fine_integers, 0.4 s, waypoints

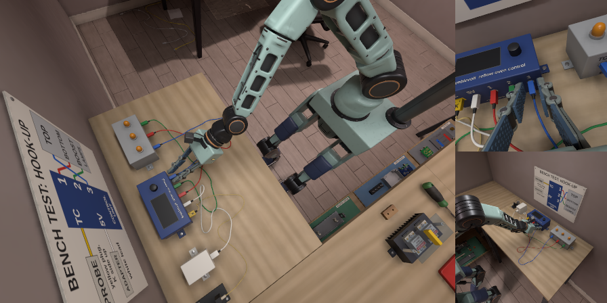R 687 -126 60, 77 -2 -64, -2 -100 1, 24. Camera 682 101 744, -26 -28 -93, -84 54 7
68681,-12622,5987,28282,-252,13348,2409

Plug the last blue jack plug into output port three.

67572,-12503,6987,28268,-257,13383,2400
